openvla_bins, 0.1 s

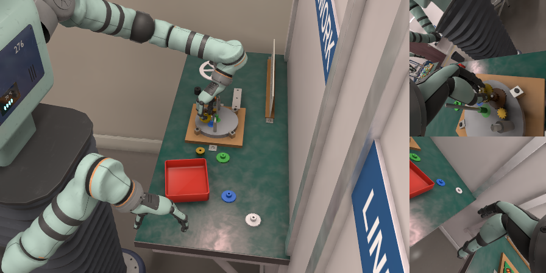R -96 189 901, 0 72 70, 100 -2 3, 81, tips 13 -10 103, 18 89 104, 3 90 105. L 4 -71 1323, -1 71 70, 70 -50 52, 10, tips 12 -27 105, 20 -49 106, 5 -49 106. Base. Camera 928, 1 -72 -70

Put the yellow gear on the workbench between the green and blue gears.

128 128 128 128 128 128 255 128 128 128 128 128 128 128 128 128 128 125 125 128 128 128 16 128 126 127 128 125 127 128 130 127 128 128 128
